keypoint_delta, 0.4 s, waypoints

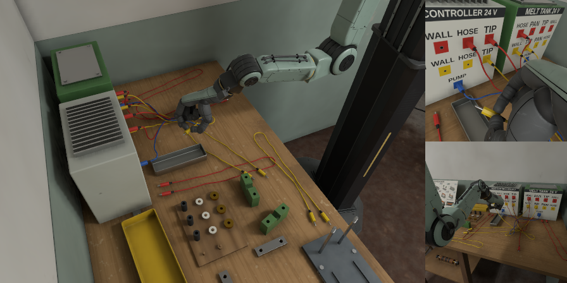R -77 694 673, -22 90 -37, -86 0 50, 0, tips 22 44 128, 25 67 131, 8 54 75, -14 51 67. Base. Camera 827, 0 74 67, 100 1 0

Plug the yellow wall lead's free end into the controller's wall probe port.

R475487466475500516482500525t503518490i504482489m500499500r500500500 B500500500
